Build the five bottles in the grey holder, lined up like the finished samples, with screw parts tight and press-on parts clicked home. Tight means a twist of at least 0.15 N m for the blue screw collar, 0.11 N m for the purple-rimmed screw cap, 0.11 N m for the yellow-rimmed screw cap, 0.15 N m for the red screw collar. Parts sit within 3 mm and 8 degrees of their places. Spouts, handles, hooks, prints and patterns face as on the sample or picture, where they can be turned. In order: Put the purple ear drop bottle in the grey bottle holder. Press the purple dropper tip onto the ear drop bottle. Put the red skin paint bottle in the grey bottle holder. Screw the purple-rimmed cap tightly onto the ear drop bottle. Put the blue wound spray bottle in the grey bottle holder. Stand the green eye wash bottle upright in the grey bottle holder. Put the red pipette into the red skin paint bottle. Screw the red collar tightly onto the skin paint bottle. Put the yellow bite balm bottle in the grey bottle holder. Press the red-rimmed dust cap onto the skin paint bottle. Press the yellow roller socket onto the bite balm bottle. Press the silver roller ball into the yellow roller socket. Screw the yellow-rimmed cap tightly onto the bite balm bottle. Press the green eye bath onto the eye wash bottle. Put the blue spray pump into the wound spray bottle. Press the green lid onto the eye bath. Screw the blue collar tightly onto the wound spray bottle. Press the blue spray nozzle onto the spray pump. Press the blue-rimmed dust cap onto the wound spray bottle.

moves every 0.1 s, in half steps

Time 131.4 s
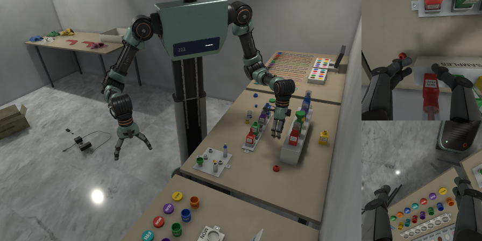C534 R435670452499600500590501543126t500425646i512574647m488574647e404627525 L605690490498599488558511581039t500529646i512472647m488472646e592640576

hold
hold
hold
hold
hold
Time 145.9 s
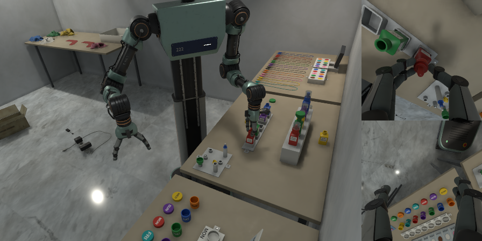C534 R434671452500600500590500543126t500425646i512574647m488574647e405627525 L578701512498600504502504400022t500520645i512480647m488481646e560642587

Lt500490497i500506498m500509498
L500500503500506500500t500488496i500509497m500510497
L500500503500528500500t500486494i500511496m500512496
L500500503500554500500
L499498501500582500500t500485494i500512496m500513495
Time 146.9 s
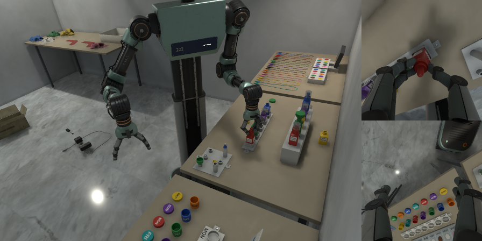C534 R434671452500600500590500543126t500425646i512574647m488574647e405627525 L577701512503600503404504471020t500519645i512481646m488482646e555642587

L501500504500612500500
L501500504500610500500t500481492m500517494
L500500506499610501500
L501498504499614501500
L503498503500612500500t500480491i500516494
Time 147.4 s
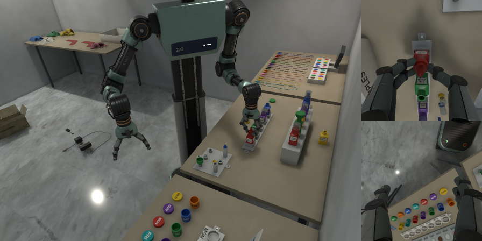C534 R434671452500600500590500543126t500425646i512574647m488574647e405627525 L577701513504600499419504558019t500519645i512481646m488482646e555641590

L504500504500614500500
L504500504500610500500
L504500504500614500500
L503498503499612501500
L504498501499612501500
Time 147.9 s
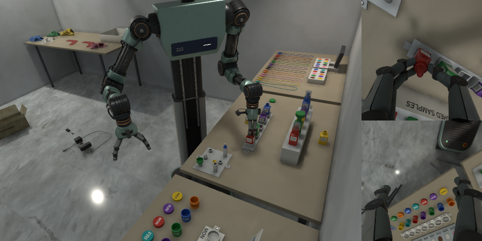C534 R434671452500600500590500543126t500425646i512574647m488574647e405627525 L578701513501600496519504598019t500518645i512481646m488482646e558641593

L504500501500610500500
L503500500500612500500
L503500500500614500500
L503498500500610500500
L501498499500612500500
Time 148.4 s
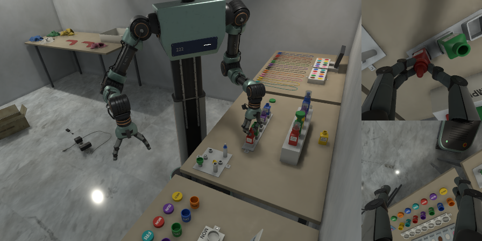C534 R434671452500600500590500543126t500425646i512574647m488574647e405627525 L579701513497600497590504544019t500518645i512481646m488482646e563641592

L501500499500612500500
L500500500500612500500
L500500500500612500500
L500498500500614500500
L500498500500610500500
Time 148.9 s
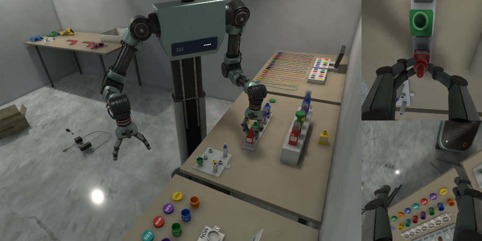C534 R434671452500600500590500543126t500425646i512574647m488574647e405627525 L579701512496600502578504437019t500518645i512481646m488482646e563642589

L500500500500594500500
L499500501500574500500t500485494i500512496m500513495
L499498501499542501500t500495499i500504499m500505499
Lt500501500i500499500m500499500
Lt500502500i500498500m500498500
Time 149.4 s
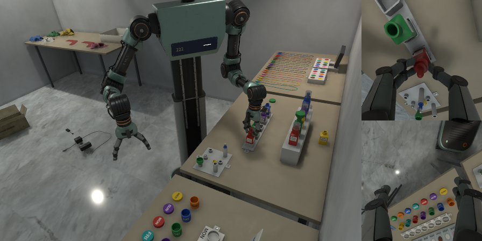C534 R434671452500600500590500543126t500425646i512574647m488574647e405627525 L578701512496600503543504410023t500521645i512479647m488481647e562642588

Lt500503500i500497500m500497500
Lt500504500i500496500m500496500
Lt500504500i500496500m500494500
Lm500496500
Lt500502500
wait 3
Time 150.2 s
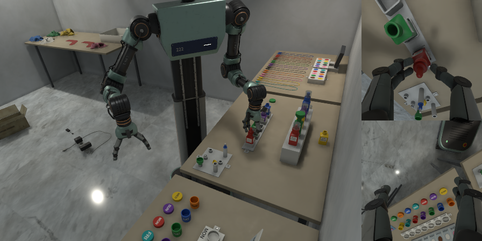C534 R434671452500600500590500543126t500425646i512574647m488574647e405627525 L578701512496600503543504410034t500526645i512475647m488475647e562642588

L501500501500496500500
L501500501500472500500
L503498503500446500500
L503498506500418500500
L503500506500400500500
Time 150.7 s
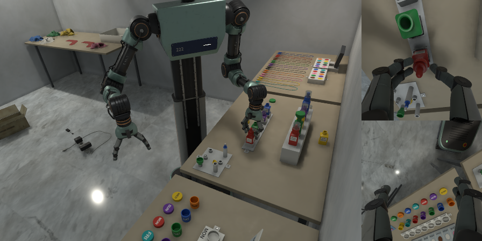C534 R434671452500600500590500543126t500425646i512574647m488574647e405627525 L578701512496600502573504432034t500526645i512475647m488475647e563642589

L501500504500390500500
L501498504500388500500
L501498504500390500500
L500498506500388500500
L499498504500390500500
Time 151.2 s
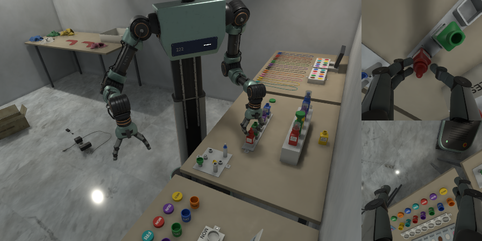C534 R434671452500600500590500543126t500425646i512574647m488574647e405627525 L579701513496600497596504526034t500526645i512475647m488475647e563641592

L499500504500388500500
L499500504500390500500
L499498504500386500500
L500498503500388500500
L499498501500388500500
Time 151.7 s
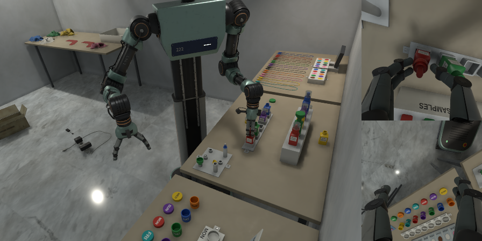C534 R434671452500600500590500543126t500425646i512574647m488574647e405627525 L578701513500600496536504593034t500526645i512475647m488475647e559641593

L499500501500390500500
L497500503500388500500
L499498501500390500500
L497498500500388500500
L497498500500388500500
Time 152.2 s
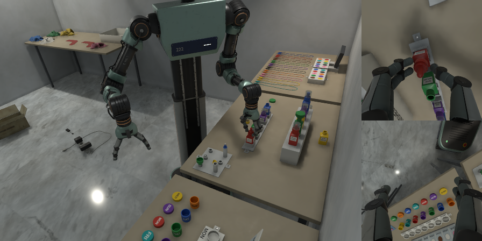C534 R434671452500600500590500543126t500425646i512574647m488574647e405627525 L578701513504600498431504572034t500526645i512475647m488475647e555641591

L500500500500390500500
L500500500500386500500
L501498499500388500500
L501498499500390500500
L503500500500388500500
